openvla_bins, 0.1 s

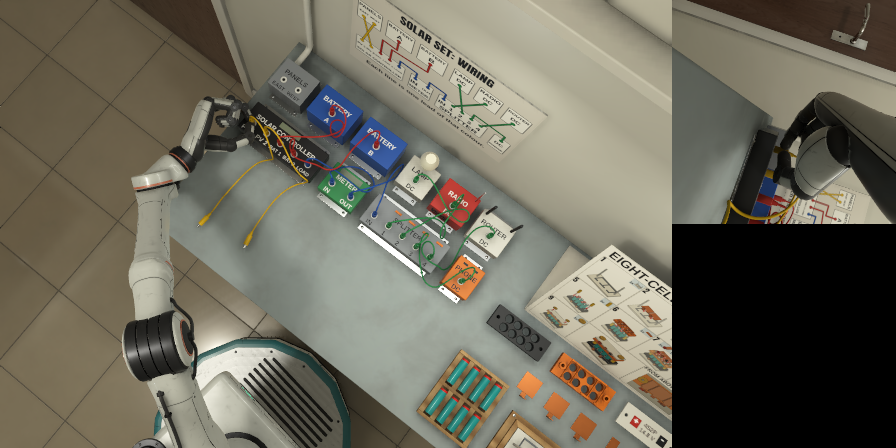R -194 -248 1409, 91 -16 38, -22 -97 11, 0, tips 23 54 154, 26 77 157, 9 64 89, -14 61 79, -31 60 72. Base. Camera 1404, 1 -16 -99

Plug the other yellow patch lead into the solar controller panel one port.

128 128 127 128 128 128 1 128 128 128 128 128 128 128 128 128 128 128 128 128 128 128 128 128 128
